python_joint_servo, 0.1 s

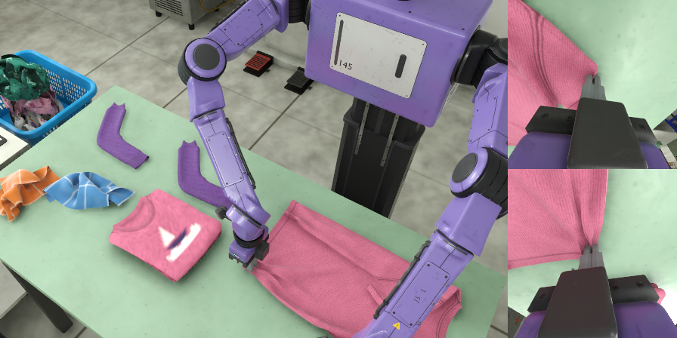R joints 85 15 56 76 -69 -64 -11, 509 -68 815, 0 0 -100, 100 1 0, 3. L joints 91 14 23 49 -18 -54 115, 613 273 814, 0 0 -100, 100 1 0, 3. Torso joints 840. Base. Camera 966 266 1835, -53 -37 -76, -57 82 0
right.servo_j([1.483, 0.255, 0.980, 1.329, -1.202, -1.119, -0.200])
right.gripper.move(0.003)
left.servo_j([1.590, 0.241, 0.397, 0.862, -0.318, -0.947, 2.014])
left.gripper.move(0.003)
torso.move(0.840)
base.move(0.000, 0.000, 0.000)

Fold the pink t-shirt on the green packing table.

right.servo_j([1.482, 0.252, 0.977, 1.327, -1.205, -1.118, -0.198])
right.gripper.move(0.001)
left.servo_j([1.593, 0.245, 0.401, 0.868, -0.324, -0.948, 2.017])
left.gripper.move(0.004)
